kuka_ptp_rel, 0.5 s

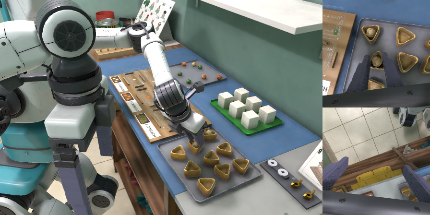R joints -6 119 32 106 -54 103 -150, 342 -376 262, 0 0 -100, 0 100 0, 128. L joints 99 -9 -104 66 -100 96 124, 536 -9 51, 32 38 -87, 76 -65 0, 28. Torso joints 258. Base. Camera 485 -688 616, -8 83 -55, 100 8 -1

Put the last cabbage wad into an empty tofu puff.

L: PTP_REL {A1 5.84, A2 12.01, A3 2.58, A4 13.05, A5 1.72, A6 2.34, A7 -1.71}
